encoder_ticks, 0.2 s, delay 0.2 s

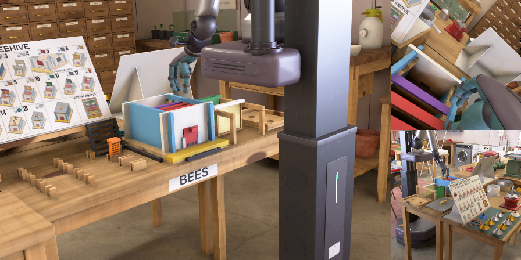R joints 19 41 12 129 3 -27 -15, 469 -25 184, 2 -1 -100, 100 -1 2, 30, tips 15 24 125, 24 69 126, 6 69 125, -10 41 63, -22 39 59. Torso joints 813. Base. Camera -789 968 501, 74 -61 -28, -65 -76 -5
2259,2520,2187,3513,2087,1736,1876,30,15,24,125,24,69,126,6,69,125,-10,41,63,-22,39,59,813,0,0,2048

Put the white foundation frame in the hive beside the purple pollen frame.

2543,2590,2211,3500,1783,1736,1901,30,15,24,125,24,70,126,6,70,125,-10,41,65,-22,39,58,813,0,0,2048
